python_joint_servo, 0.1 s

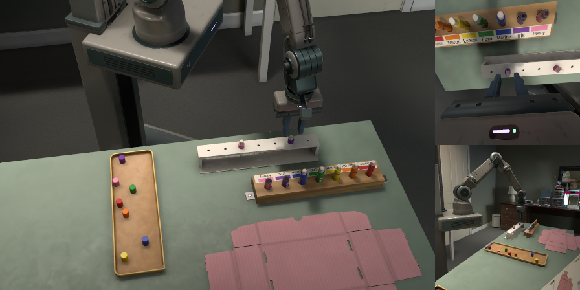R joints 0 41 -27 110 31 36 13, 511 -175 105, 1 0 -100, -86 -50 -1, 28. Torso joints 556. Base. Camera 659 -1086 1091, -24 61 -76, 93 37 0
arm.servo_j([0.006, 0.715, -0.470, 1.916, 0.534, 0.628, 0.226])
arm.gripper.move(0.028)
torso.move(0.556)
base.move(0.000, 0.000, 0.000)

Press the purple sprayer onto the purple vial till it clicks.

arm.servo_j([0.007, 0.718, -0.465, 1.925, 0.539, 0.618, 0.222])
